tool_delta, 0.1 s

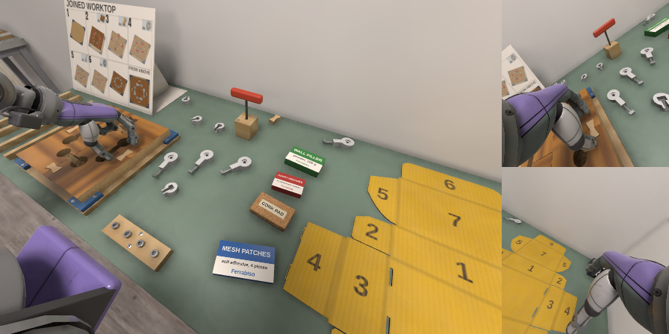R 448 95 -125, 0 100 0, 61 0 79, 96, tips 15 -12 123, 21 106 124, 4 106 125, -13 107 122. L -313 314 336, 2 100 -1, -46 0 -89, 47, tips 15 -16 125, 24 -77 125, 7 -78 125, -10 -40 63. Base. Head 28 49. Camera 379, 0 76 66, 100 0 0

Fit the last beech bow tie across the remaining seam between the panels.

Rt500500500i500500500m500500500r500500500 L500500490500500500499t500500500i500500500m499500501r500499502 B500500500
